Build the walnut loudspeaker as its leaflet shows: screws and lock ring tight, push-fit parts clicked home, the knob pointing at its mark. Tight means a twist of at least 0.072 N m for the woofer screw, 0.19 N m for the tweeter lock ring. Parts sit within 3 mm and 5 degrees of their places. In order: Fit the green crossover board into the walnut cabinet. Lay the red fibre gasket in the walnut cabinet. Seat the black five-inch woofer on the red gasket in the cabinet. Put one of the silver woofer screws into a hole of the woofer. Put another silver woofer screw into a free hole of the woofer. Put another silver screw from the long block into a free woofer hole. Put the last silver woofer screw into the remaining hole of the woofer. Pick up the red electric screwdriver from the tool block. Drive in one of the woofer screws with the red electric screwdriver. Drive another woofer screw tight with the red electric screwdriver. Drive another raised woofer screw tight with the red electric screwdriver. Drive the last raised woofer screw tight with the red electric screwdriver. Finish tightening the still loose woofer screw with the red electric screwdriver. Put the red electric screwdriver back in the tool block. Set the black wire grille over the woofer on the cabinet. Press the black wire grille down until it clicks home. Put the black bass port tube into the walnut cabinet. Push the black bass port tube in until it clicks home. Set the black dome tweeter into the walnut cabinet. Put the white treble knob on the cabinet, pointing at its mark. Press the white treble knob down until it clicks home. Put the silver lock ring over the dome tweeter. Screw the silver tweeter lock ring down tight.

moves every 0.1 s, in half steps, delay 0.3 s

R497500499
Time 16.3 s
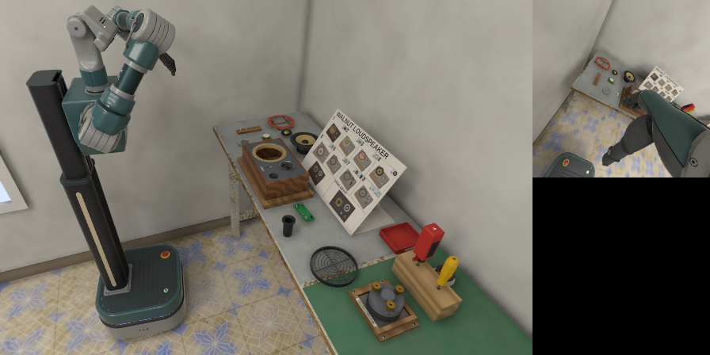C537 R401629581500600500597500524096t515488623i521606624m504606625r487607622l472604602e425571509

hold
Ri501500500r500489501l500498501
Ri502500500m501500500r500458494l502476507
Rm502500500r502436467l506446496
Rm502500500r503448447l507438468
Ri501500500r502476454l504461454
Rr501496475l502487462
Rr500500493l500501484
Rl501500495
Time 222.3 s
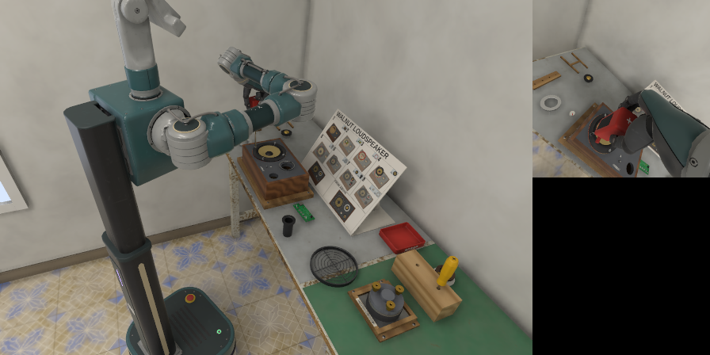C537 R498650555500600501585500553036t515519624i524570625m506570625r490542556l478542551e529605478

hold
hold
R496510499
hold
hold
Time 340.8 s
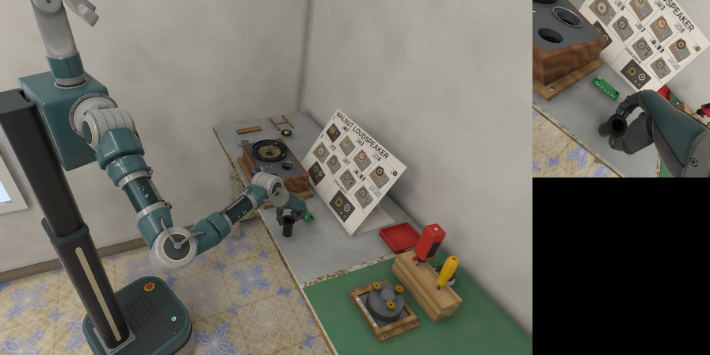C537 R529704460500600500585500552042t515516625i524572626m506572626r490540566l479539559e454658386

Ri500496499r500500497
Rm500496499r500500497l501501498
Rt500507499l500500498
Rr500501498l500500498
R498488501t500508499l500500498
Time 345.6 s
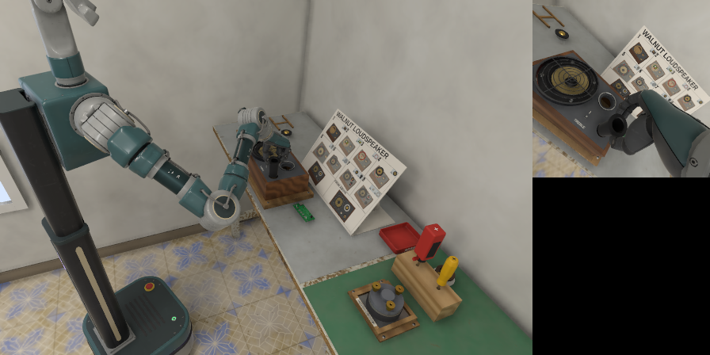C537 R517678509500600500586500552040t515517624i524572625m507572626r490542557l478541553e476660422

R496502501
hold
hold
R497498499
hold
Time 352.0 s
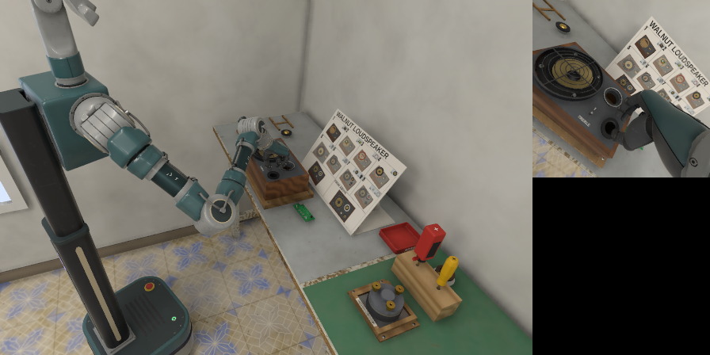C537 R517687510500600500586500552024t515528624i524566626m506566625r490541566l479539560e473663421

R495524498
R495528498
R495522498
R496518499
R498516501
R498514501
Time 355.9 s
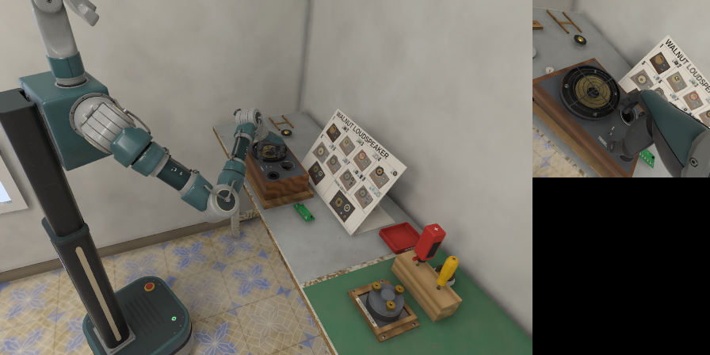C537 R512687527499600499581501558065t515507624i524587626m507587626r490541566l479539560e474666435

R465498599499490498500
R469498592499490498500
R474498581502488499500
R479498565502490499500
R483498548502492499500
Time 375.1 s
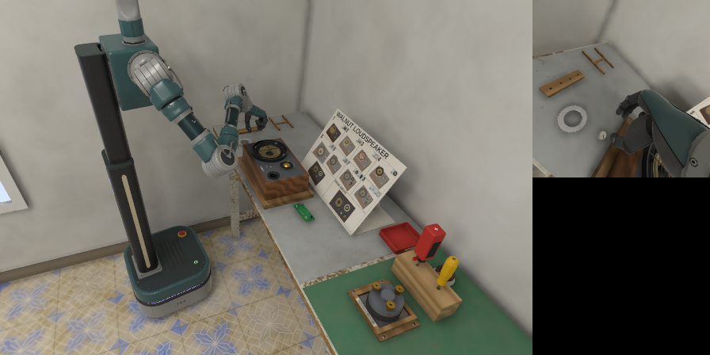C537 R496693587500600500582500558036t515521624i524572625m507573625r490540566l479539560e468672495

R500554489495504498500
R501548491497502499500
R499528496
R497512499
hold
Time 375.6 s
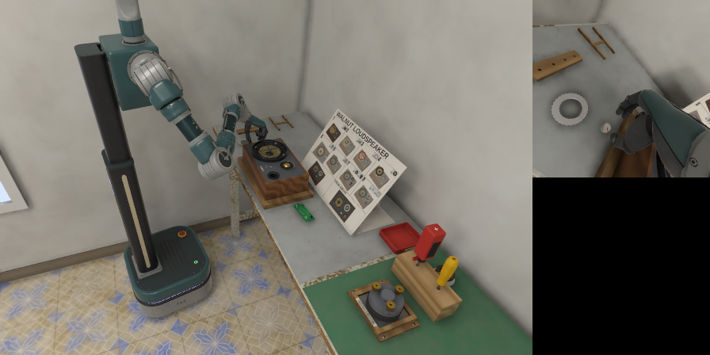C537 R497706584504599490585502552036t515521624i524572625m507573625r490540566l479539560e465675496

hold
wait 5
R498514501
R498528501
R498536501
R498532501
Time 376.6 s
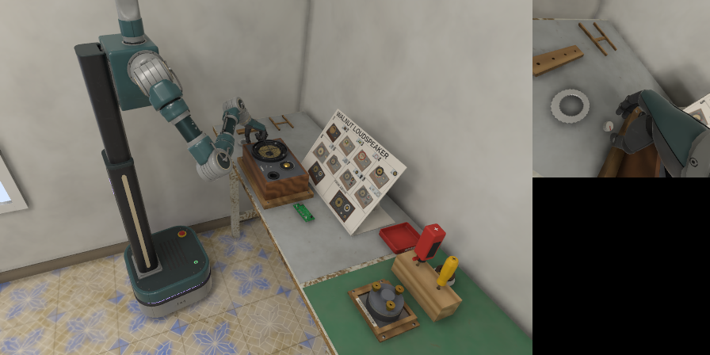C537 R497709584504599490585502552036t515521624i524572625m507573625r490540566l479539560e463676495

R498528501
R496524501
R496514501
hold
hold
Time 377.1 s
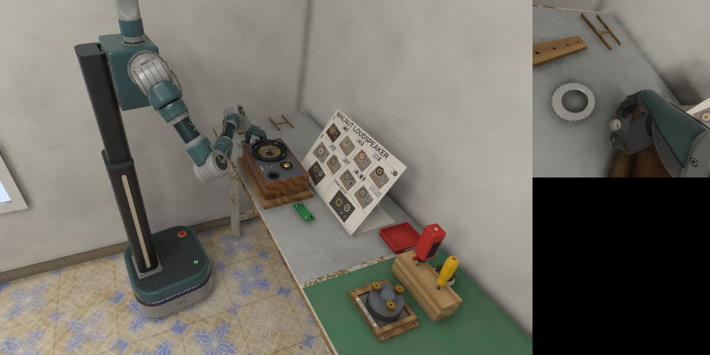C537 R498717584504599490585502552036t515521624i524572625m507573625r490540566l479539560e461677494

Rt500502500i500498500m500498500
Rt500504500i500495500m500496500
Rm500496500
Rt500504500i500495500m500496500
Rt500503500i500495500m500496500
Rt500503500i500495500m500496500
Rt500503500i500494500m500496500
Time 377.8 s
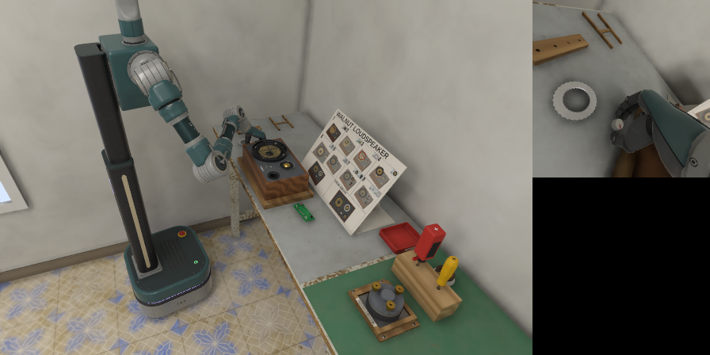C537 R497718584504599490585502552029t515524624i524568625m507569625r490540566l479539560e460678494

Rt500503500i500494500m500496500
Rt500504500i500494500m500496500
Rt500504500i500494499m500496500
Rt500499500i500499499m500495500
Rt500504499i499497499m500499499
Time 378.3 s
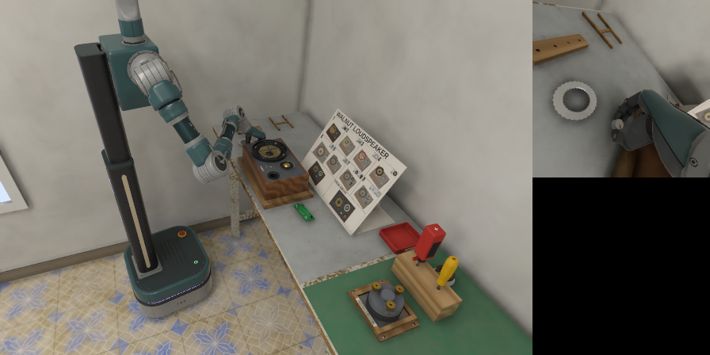C537 R497718584504599490585502552019t515529624i524562626m507564625r490540566l479539560e460678494

Rt501512497i498494498m499497498r500500498l500500498
Rt502520494i498490497m499494497r500500497l500500497
Rt502521493i498490496m499492496l501500497
Rt502517495i498491497m500492497r500500497l501500497
Rt502513497i498492498m500494498r500500497
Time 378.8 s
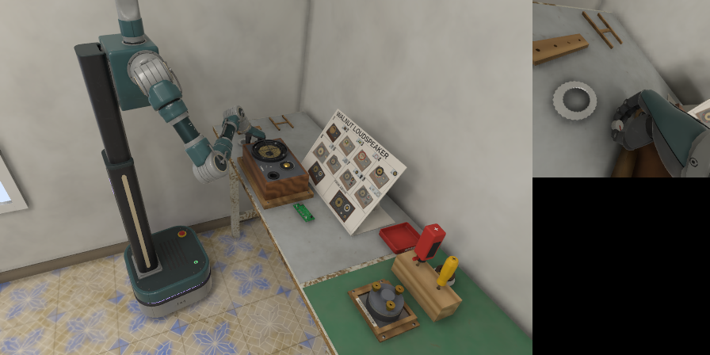C537 R497719584504599490585502552016t515529624i524559625m506561625r490540566l479539560e460678494

Rl500500497
Rt502513496r500500497
Ri499492497l500500498
R498490501r500501497l500501498
R497470503
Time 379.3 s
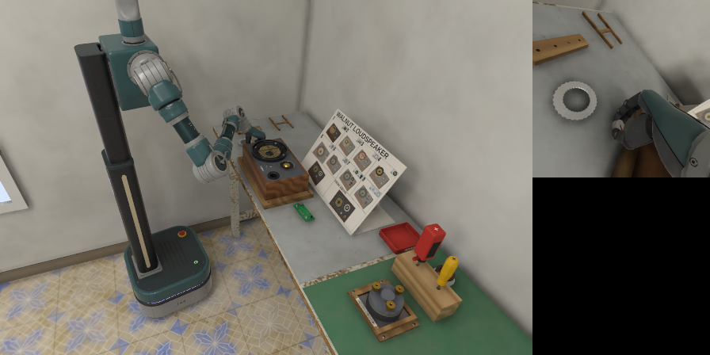C537 R497718584504599490585502552014t515531624i524558626m506561625r490540561l479539555e460678494

R497452503
R498444505r500501498l500501499e522488507
R497436503e526484508
R497426503
R497416503t501513496r499501499l500501499
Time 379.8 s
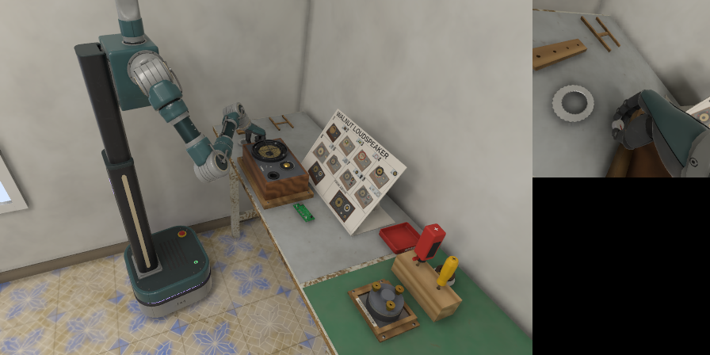C537 R497714584504599490585502552014t515531624i524558626m506561625r490541558l479540552e462677495

R497410503
R497418499t501514496m500493497r499502499
R499434492t502516495i498491497m500492497
R502456487500492500500t502513496i498493497m500494497
R500472483500476500500
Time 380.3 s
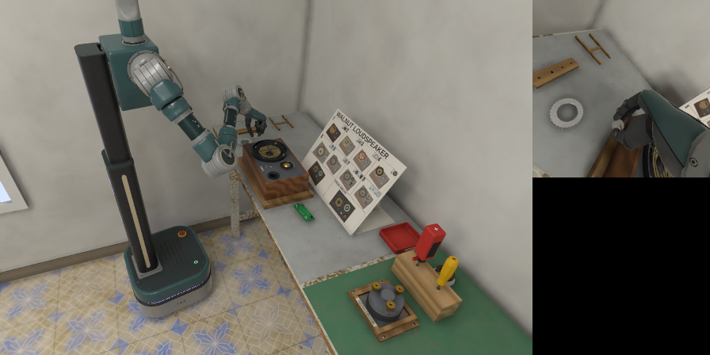C537 R497695585504599491586501552014t515531624i524558626m506561625r490542556l478541551e468674498

R501484478500466500500
R501492478500462500500i499493498
R503496478500460500500t502515496i499492498m500494498
R502498476500460500500t502514496
R503498471500462500500t501513496
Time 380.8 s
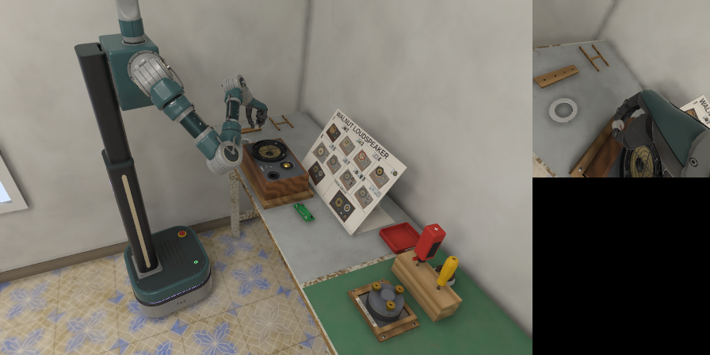C537 R498684581505599491578502563014t515531624i524558625m506561625r489543556l478542551e472669494

R502498465500462500500t501515495m500492497
R505498460500462500500t501513496m500493497
R507498455500462500500
R508498451500462500500t502515496i497491497m499492497
R508498446502460499500t502517494m499491496
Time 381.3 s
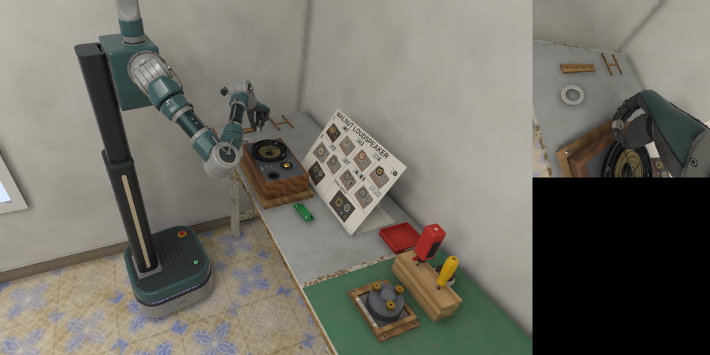C537 R499683574508599493552502585013t515531624i525558626m506561625r489543556l478542551e471660479

R507498447502462499500t503519494i497490496
R506500451501464502500
R506500457500464500500t502516495i498491497m500492497
R507500461500462500500t501513496i499493497m500494497
R506498462500460500500
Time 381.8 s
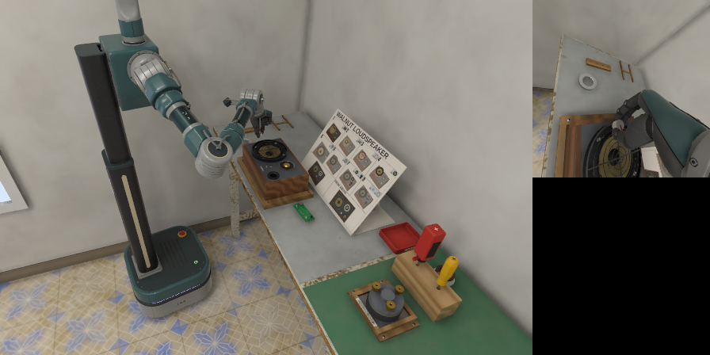C537 R501683562511599496520502598013t515531624i524558626m506561625r489543556l478542551e468645463

R505498460500460500500i499492497
R505498460500462500500
R505500460500462500500
R505500456500462500500
R507500449500462500500
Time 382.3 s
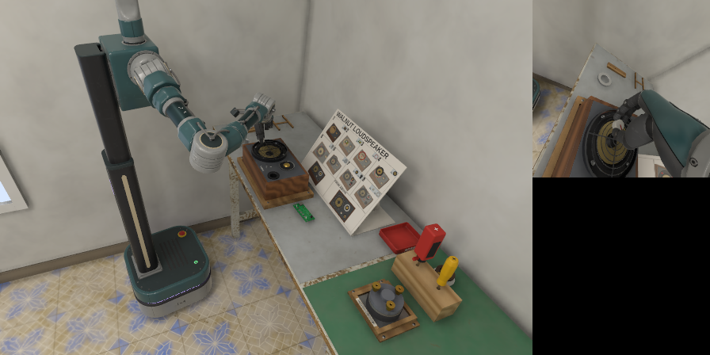C537 R503683551511599500487502599013t515531624i524558625m506561625r489543556l478542551e466635456

R508500446500462500500
R507500449500462500500
R507498453500462500500t502515495i498492497m500493497
R507498459499460498500t501514496
R504500464499460498500t502516495i498491497m500492497
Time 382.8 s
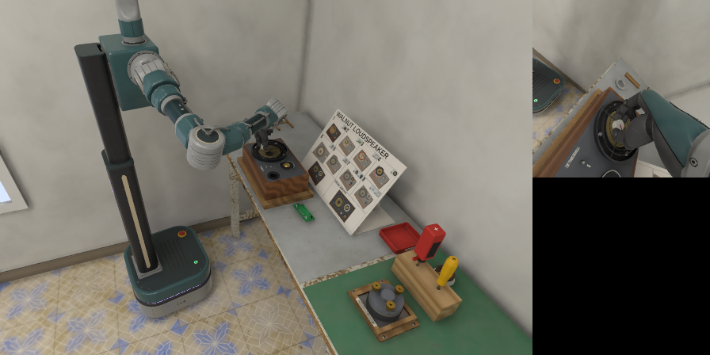C537 R506683539510599504455501589013t515531624i524558625m506561625r489543556l478542551e465631454

R504500469498460501500t502518494i498490497
R503498473498462501500t502516495i498491497
R503498478498462501500t501514496i498492497m500493497
R501502478500462500500t501513496i498493497
R502506476500462500500
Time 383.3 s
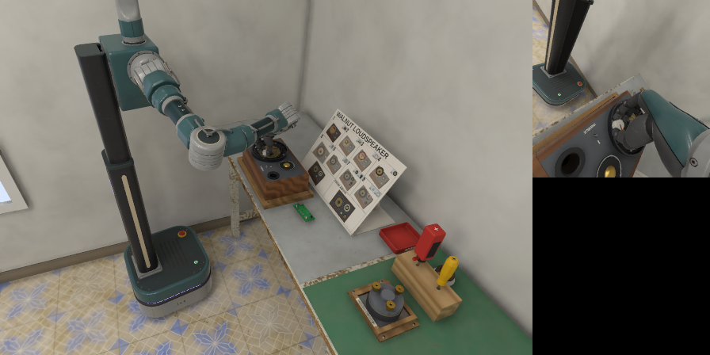C537 R508683529509599507428501569013t515531624i524558625m506561625r489543556l478542551e466633456

R503514478499470498500
R501526485t502514496
R497528492i498493498m499494498
R497516497498500501500
Rt502513496
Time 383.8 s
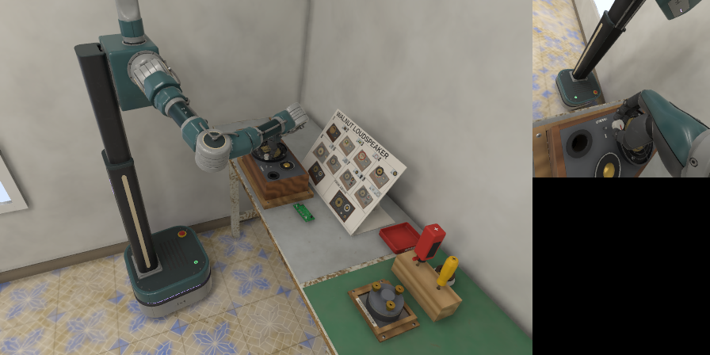C537 R509684523506599510410501543013t515531624i524558625m507561625r489543556l478542551e469637460

hold
hold
hold
hold
hold
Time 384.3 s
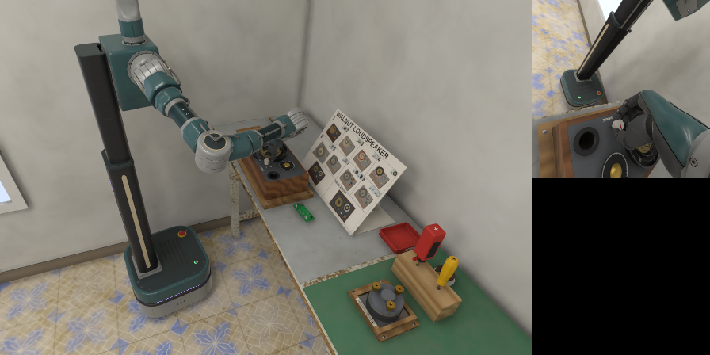C537 R509688521506599509409501541013t515531624i524558626m506561625r489543556l478542551e469638460

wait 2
R499504503489494506500
R501510502481488513500
R499508504484490510500t501514496i498491497m500493497
R499502503t501513496i498492497
hold
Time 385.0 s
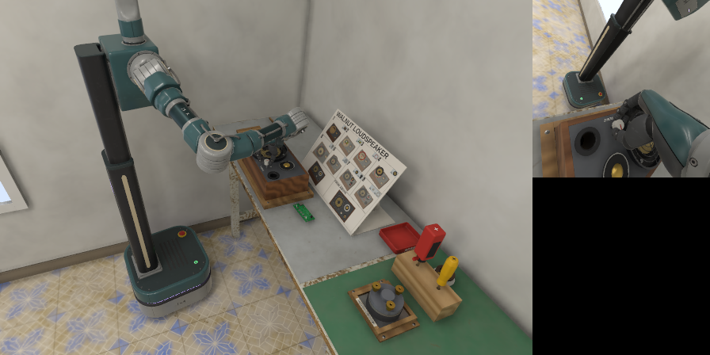C537 R509689521503600505408501539013t515531624i524559626m506561625r489543556l478542551e469639461

hold
hold
hold
hold
hold
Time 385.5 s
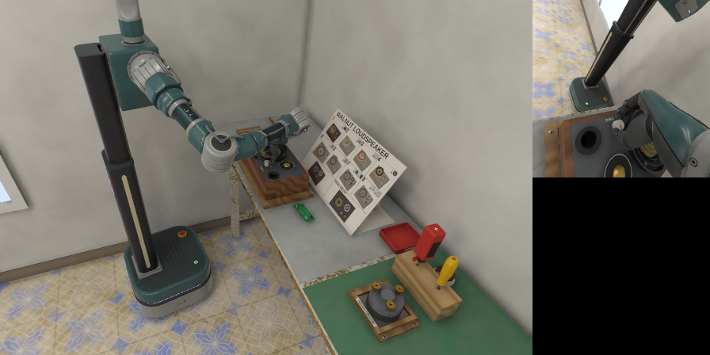C537 R509689521500600500407500536013t515531624i524558626m506561625r489543556l478542551e472642465

hold
R496504501500498500500e504492501
R496508501e504490499
R498510501e506490500
R498508501e504494501
R498508501t500513496e503498501
R498508501e501502502
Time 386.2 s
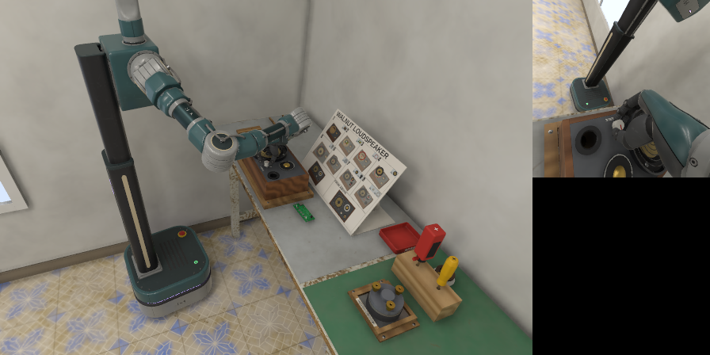C537 R509690521500600500407500536013t515531624i524558626m506561625r489543556l478542551e473641465

R496506501e501502502
hold
R498500501500498500500
hold
R498498501500500500500
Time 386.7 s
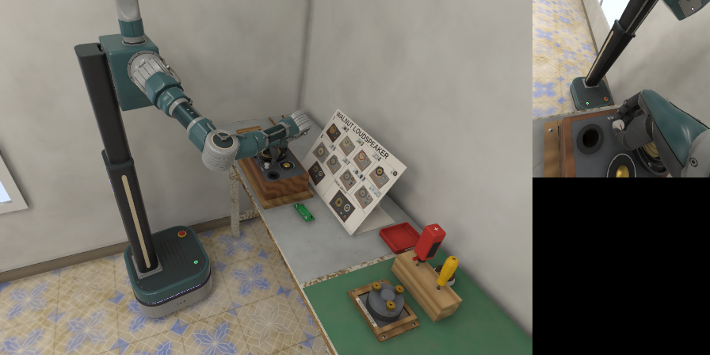C537 R510693521500600500407500536013t514531624i524558625m506561625r489543556l478542551e473640465

hold
hold
hold
R496500499500504500500
R496500499500508500500
R496498499500508500500
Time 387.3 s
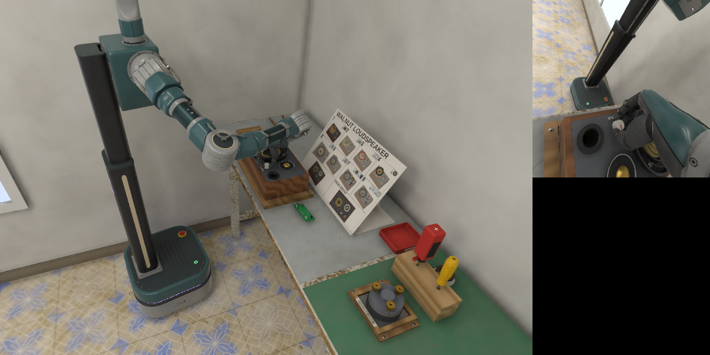C537 R510693521499600500406499535013t514531624i524558625m506561625r489543556l478542551e473640465

hold
hold
hold
hold
hold
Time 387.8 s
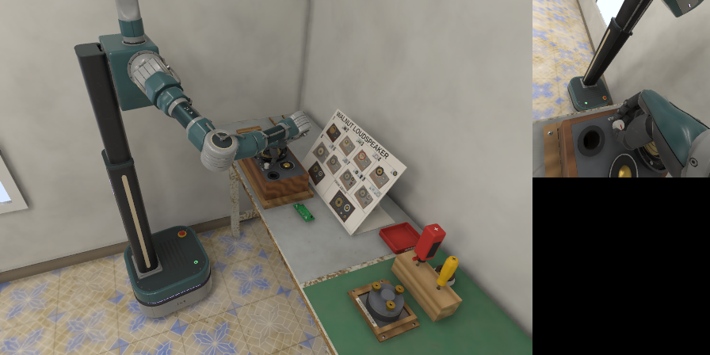C537 R509693521499600500408499539013t514531624i524558625m506561625r489543556l478542551e472640464

hold
Rt501507498i499496499m500496498
Rt500501500i500499500m500499500
Rt500499500i500501500m500501500
Rt500499500i500502500m500502500
Rt500498500i500503500m500503500
Rt500498500i500503500m500503500
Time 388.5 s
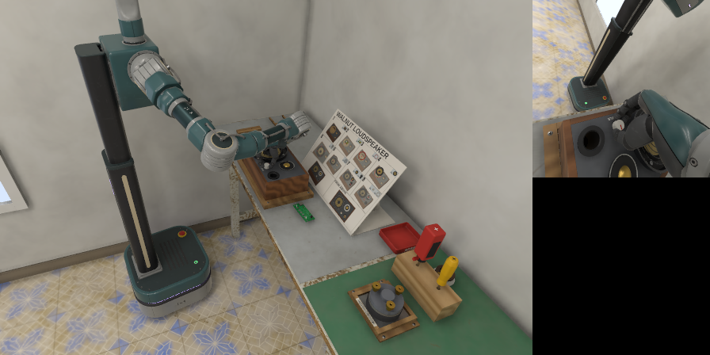C537 R509693521499600501408499539015t514530624i524559626m506561625r489543556l478542551e472640464

Rt501494500i500509500m500506500r500498504l500499503
Rt501496500r500499503
Rt501498500r500498507l501498506
Rt501500500r500500504l501499504
Rr500500504l500500503
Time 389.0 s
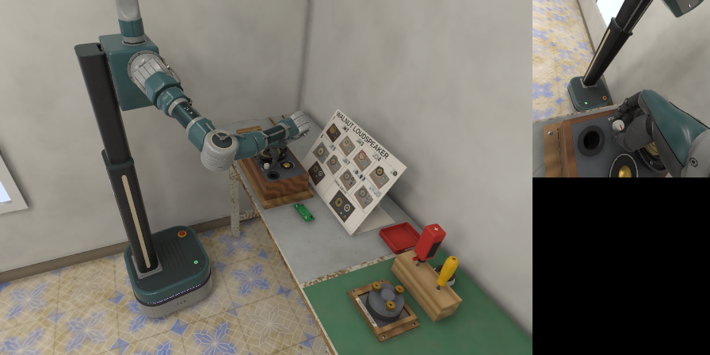C537 R509693521499600500408499539026t514525624i524565626m506567625r490542557l478541552e472640464

Rr500500502l500500502
Rr500500502
hold
Rr500500502l501500501
Rr500499501
Rl501500501
R498496501r500499501
R498478501
R498460501
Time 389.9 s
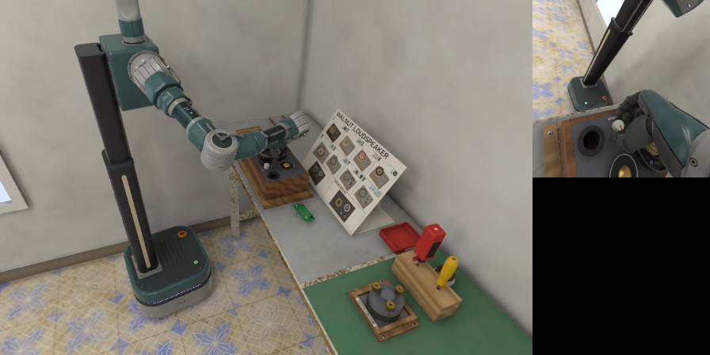C537 R509693521499600501408499539030t515524624i524569626m506569625r490541565l479540559e472640464

R496448501
R496450499
R498466501
hold
hold
